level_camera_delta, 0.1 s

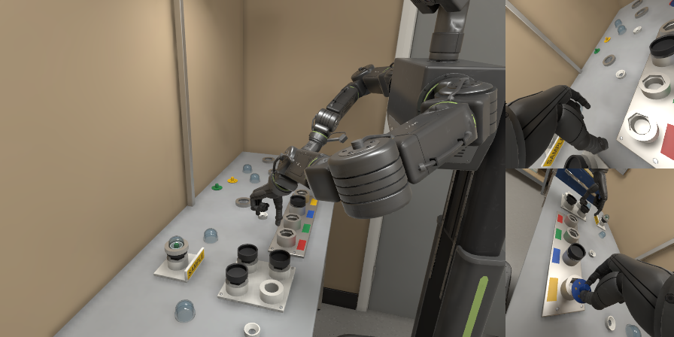R 193 452 1085, 1 100 0, -78 1 -63, 1, tips 13 30 103, 13 50 105, 6 37 54, -8 33 49, -18 33 44. L 42 447 790, 0 100 0, 70 0 -72, 39, tips 13 -4 104, 13 -74 105, 5 -36 62, -8 -34 55, -18 -33 50. Base. Camera 547, 0 37 93, 100 -1 0

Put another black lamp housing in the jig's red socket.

R473494440499494501499t501511496i502488496m500501499r500500500l500501499 L472507448500500500500t500500500i500500500m500499499r500500500l500500499 B500500500
